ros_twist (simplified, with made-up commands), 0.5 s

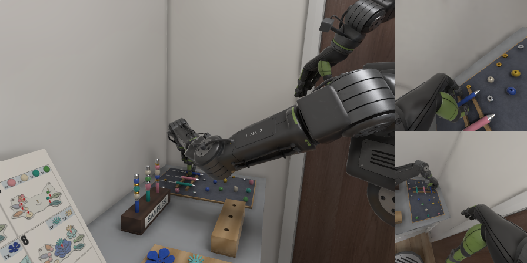R 294 43 368, 0 0 -100, 100 0 0, 96, tips 15 -12 123, 21 106 124, 4 106 125, -13 107 122, -28 104 102. L 637 281 31, -1 -1 -100, -75 66 0, 13, tips 15 -27 124, 15 -66 125, 6 -44 74, -10 -40 66, -22 -39 60. Base. Camera -234 645 404, 89 -39 -21, -40 -92 3

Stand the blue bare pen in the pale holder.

right_twist: {linear: {x: -0.002, y: 0.000, z: 0.000}, angular: {x: 0.00, y: 0.00, z: 0.00}}
right_gripper: {position: 0.096}
right_thumb: {thumb_x: 0.000, thumb_y: 0.000, thumb_z: 0.000}
right_index: {index_x: 0.000, index_y: 0.000, index_z: 0.000}
right_middle: {middle_x: 0.000, middle_y: 0.000, middle_z: 0.000}
right_ring: {ring_x: 0.000, ring_y: 0.000, ring_z: 0.000}
right_little: {little_x: 0.000, little_y: 0.000, little_z: 0.000}
left_twist: {linear: {x: -0.002, y: 0.000, z: -0.019}, angular: {x: 0.00, y: 0.00, z: 0.00}}
left_gripper: {position: 0.014}
left_thumb: {thumb_x: 0.000, thumb_y: 0.000, thumb_z: 0.000}
left_index: {index_x: 0.000, index_y: 0.000, index_z: 0.000}
left_middle: {middle_x: 0.000, middle_y: 0.000, middle_z: 0.000}
left_ring: {ring_x: 0.000, ring_y: 0.000, ring_z: 0.000}
left_little: {little_x: 0.000, little_y: 0.000, little_z: 0.000}
cmd_vel: {linear: {x: 0.000, y: 0.000}, angular: {z: 0.000}}
